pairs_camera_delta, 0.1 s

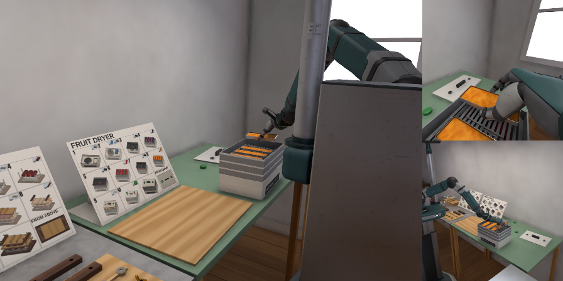R 233 -26 1414, -53 64 55, 39 -40 83, 26, tips 16 18 124, 16 74 125, 6 45 63. Base. Camera 548, 2 -97 -26

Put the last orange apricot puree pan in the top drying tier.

position x=-1 y=+15 z=+3 rotation rx=+0.5 ry=-0.1 rz=+0.5 grip=-15 thumb thumb_x=+2 thumb_y=+18 thumb_z=-4 index index_x=+2 index_y=-18 index_z=-4 middle middle_x=+0 middle_y=+0 middle_z=+0
